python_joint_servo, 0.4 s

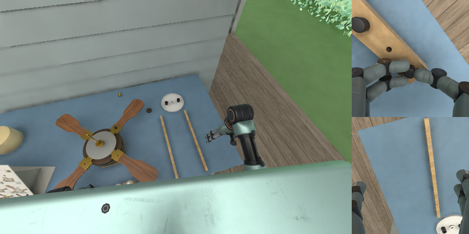R joints -9 10 119 10 -109 -85, 358 -270 247, 0 0 -100, 0 100 0, 126, tips 0 -75 146, 12 74 147, -12 74 147. L joints -33 35 78 40 -48 -44, 169 477 23, 0 0 -100, -81 58 0, 6, tips 0 13 129, 12 -9 130, -12 -10 131. Torso joints 932. Base. Camera 118 -6 917, 50 -5 -87, -10 -99 0
right.servo_j([-0.157, 0.170, 2.071, 0.179, -1.908, -1.485])
right.gripper.move(0.126)
right.move_thumb(0.000, -0.075, 0.146)
right.move_index(0.012, 0.074, 0.147)
right.move_middle(-0.012, 0.074, 0.147)
left.servo_j([-0.573, 0.615, 1.370, 0.706, -0.834, -0.776])
left.gripper.move(0.006)
left.move_thumb(0.000, 0.013, 0.129)
left.move_index(0.012, -0.009, 0.130)
left.move_middle(-0.012, -0.010, 0.131)
torso.move(0.932)
base.move(0.000, 0.000, 0.000)

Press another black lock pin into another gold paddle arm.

left.servo_j([-0.595, 0.635, 1.405, 0.711, -0.842, -0.751])
left.gripper.move(0.000)
left.move_thumb(0.000, 0.007, 0.126)
left.move_index(0.012, -0.004, 0.127)
left.move_middle(-0.012, -0.004, 0.128)
